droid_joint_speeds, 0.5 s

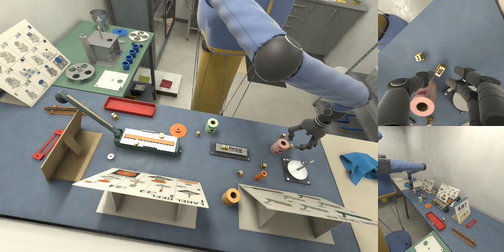R joints 88 -9 -109 87 -72 -2 149, 612 291 73, 0 0 -100, 79 61 0, 34, tips 0 -26 177, 15 39 178, -15 23 178. Torso joints 850. Base. Camera 1024 -411 825, -56 13 -82, 7 99 11

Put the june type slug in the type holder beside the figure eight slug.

[-0.09, -0.02, -0.06, -0.07, 0.05, -0.06, -0.07, 0.78, 0.000, 0.000, 0.000, 0.000, 0.000, 0.000, 0.000, 0.000, 0.000, 0.000, 0.000, 0.000, 0.000]
